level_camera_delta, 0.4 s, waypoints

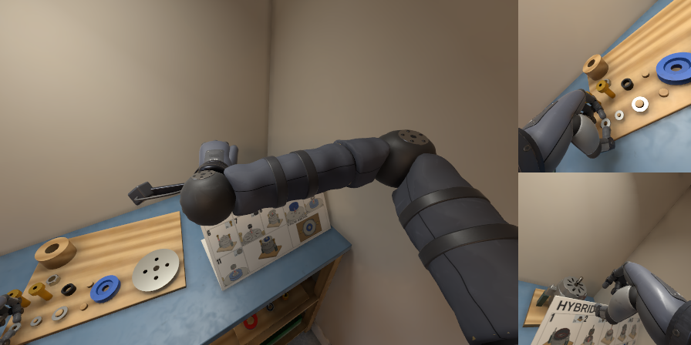R -103 293 395, -6 82 57, -8 -58 81, 20, tips 15 22 124, 15 71 125, 6 43 74, -10 41 66, -22 39 59. L -568 579 167, 0 100 1, 41 1 -91, 9, tips 17 -27 107, 18 -57 109, 6 -44 64, -10 -42 57, -22 -41 53. Base. Camera 615, 0 60 80, 100 0 0

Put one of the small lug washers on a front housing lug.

R500500500500500500501t500500500i500500500m500500500r500500500l500500500 L503482504500498500496t500498499i501505498m500500501r500500500l500500501 B500500500
